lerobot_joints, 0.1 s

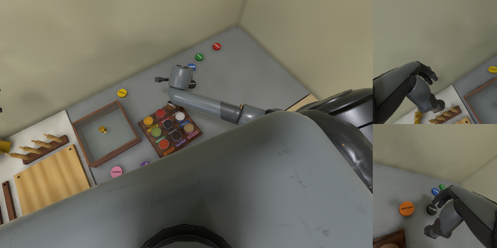R joints 11 28 -43 98 -11 -81 83, 530 -188 105, 0 -2 -100, 83 -55 2, 60, tips 16 8 123, 27 85 125, 6 85 124, -13 40 66. L joints 73 111 -82 113 -99 43 -141, 514 383 369, 1 -1 -100, -98 -19 -1, 53, tips 17 -12 124, 27 -81 125, 6 -81 125, -13 -41 66. Torso joints 880. Base. Head -23 69. Camera 102 -22 749, 33 -14 -93, -39 -92 0
{"right_j1.pos": 10.6, "right_j2.pos": 27.6, "right_j3.pos": -43.2, "right_j4.pos": 98.4, "right_j5.pos": -10.6, "right_j6.pos": -81.3, "right_j7.pos": 82.6, "right_grip.pos": 62, "right_thumb_x.pos": 16.3, "right_thumb_y.pos": 8.3, "right_thumb_z.pos": 123.4, "right_index_x.pos": 27.0, "right_index_y.pos": 84.7, "right_index_z.pos": 125.1, "right_middle_x.pos": 5.6, "right_middle_y.pos": 84.6, "right_middle_z.pos": 124.3, "right_ring_x.pos": -13.1, "right_ring_y.pos": 40.4, "right_ring_z.pos": 66.3, "left_j1.pos": 72.6, "left_j2.pos": 111.3, "left_j3.pos": -82.3, "left_j4.pos": 112.9, "left_j5.pos": -98.7, "left_j6.pos": 43.1, "left_j7.pos": -140.8, "left_grip.pos": 55, "left_thumb_x.pos": 16.5, "left_thumb_y.pos": -12.0, "left_thumb_z.pos": 123.6, "left_index_x.pos": 26.7, "left_index_y.pos": -81.5, "left_index_z.pos": 124.7, "left_middle_x.pos": 5.6, "left_middle_y.pos": -81.3, "left_middle_z.pos": 124.7, "left_ring_x.pos": -13.1, "left_ring_y.pos": -40.5, "left_ring_z.pos": 66.3, "t1.pos": 880.3, "forward.pos": 0.0, "left.pos": 0.0, "turn_left.pos": 0.0, "pan.pos": -22.9, "tilt.pos": 68.8}

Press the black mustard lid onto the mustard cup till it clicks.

{"right_j1.pos": 12.6, "right_j2.pos": 30.2, "right_j3.pos": -40.5, "right_j4.pos": 93.6, "right_j5.pos": -6.9, "right_j6.pos": -75.8, "right_j7.pos": 80.6, "right_grip.pos": 62, "right_thumb_x.pos": 16.4, "right_thumb_y.pos": 8.4, "right_thumb_z.pos": 123.4, "right_index_x.pos": 27.1, "right_index_y.pos": 84.6, "right_index_z.pos": 125.0, "right_middle_x.pos": 5.6, "right_middle_y.pos": 84.7, "right_middle_z.pos": 124.2, "right_ring_x.pos": -13.3, "right_ring_y.pos": 40.3, "right_ring_z.pos": 66.7, "left_j1.pos": 72.6, "left_j2.pos": 111.3, "left_j3.pos": -82.3, "left_j4.pos": 112.9, "left_j5.pos": -98.6, "left_j6.pos": 43.1, "left_j7.pos": -140.9, "left_grip.pos": 55, "left_thumb_x.pos": 16.5, "left_thumb_y.pos": -12.3, "left_thumb_z.pos": 123.6, "left_index_x.pos": 27.2, "left_index_y.pos": -81.1, "left_index_z.pos": 124.7, "left_middle_x.pos": 5.6, "left_middle_y.pos": -80.5, "left_middle_z.pos": 124.6, "left_ring_x.pos": -13.3, "left_ring_y.pos": -40.5, "left_ring_z.pos": 66.4, "t1.pos": 880.0, "forward.pos": 0.0, "left.pos": 0.0, "turn_left.pos": 0.0, "pan.pos": -22.9, "tilt.pos": 68.8}
